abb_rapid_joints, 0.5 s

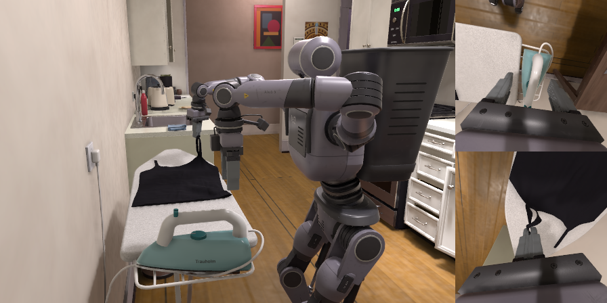R joints 121 51 -121 86 -79 84 -99, 509 -375 1033, 10 -11 -99, 78 62 1, 2. L joints -33 122 38 96 116 -88 29, 423 397 1077, -1 1 -100, -8 100 1, 72. Torso joints 376. Camera 497 1227 1364, -8 -97 -25, -100 8 -1
T_ROB_R: MoveAbsJ [121.4,51.1,-120.9,85.6,-79.0,84.4,-99.4], vmax, fine, tool0;
T_ROB_R: g_MoveTo 2.2;
T_ROB_L: MoveAbsJ [-33.0,122.0,37.8,95.8,116.1,-88.3,28.6], vmax, fine, tool0;
T_ROB_L: g_MoveTo 72.4;
Set_torso [375.5];

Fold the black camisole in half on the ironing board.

T_ROB_R: MoveAbsJ [122.7,40.0,-116.8,91.0,-74.0,86.1,-83.9], vmax, fine, tool0;
T_ROB_R: g_MoveTo 0.0;
T_ROB_L: MoveAbsJ [-33.1,121.9,37.8,95.9,116.0,-88.2,28.7], vmax, fine, tool0;
Set_torso [376.5];
